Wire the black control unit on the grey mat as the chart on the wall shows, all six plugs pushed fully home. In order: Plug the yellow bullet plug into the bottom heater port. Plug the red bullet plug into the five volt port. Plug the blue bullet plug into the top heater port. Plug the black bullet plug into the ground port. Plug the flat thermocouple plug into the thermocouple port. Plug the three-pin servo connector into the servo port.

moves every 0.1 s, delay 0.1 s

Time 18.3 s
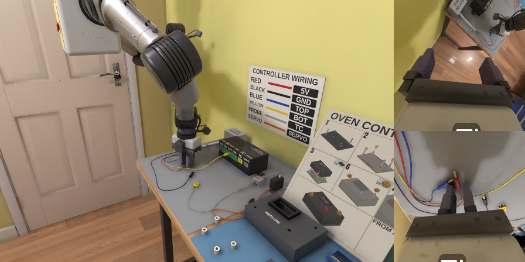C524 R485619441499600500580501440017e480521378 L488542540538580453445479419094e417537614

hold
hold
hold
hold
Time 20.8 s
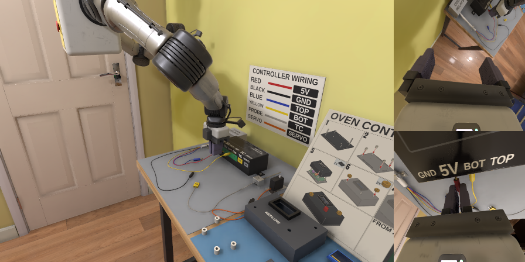C524 R511611446501600500547500412007e486521382 L488542540538580453445479419094e417537614

hold
hold
R503499502
R505499503
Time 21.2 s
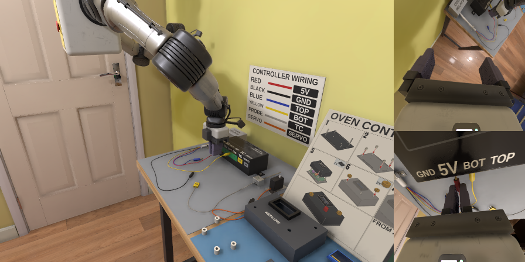C524 R511611446500600500547500412007e486521382 L488542540538580453445479419094e417537614

R505500504
R505500503
R505500503
R505499503
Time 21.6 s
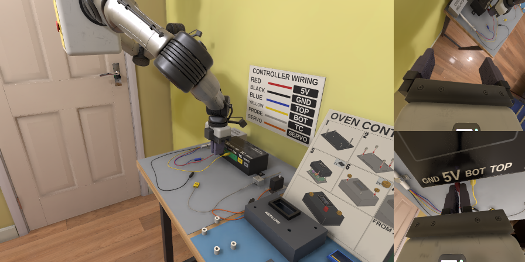C524 R513611447500600500548500412007e486522383 L488542540538580453445479419094e417537614

R506499503
R507499504501500499500
R506499503
hold
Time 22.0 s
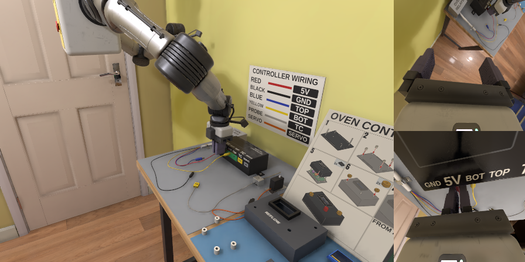C524 R514611448500600500547500412007e487522384 L488542540538580453445479419094e417537614

R504498502
hold
R504498502
R506498503
R508498504501500498500
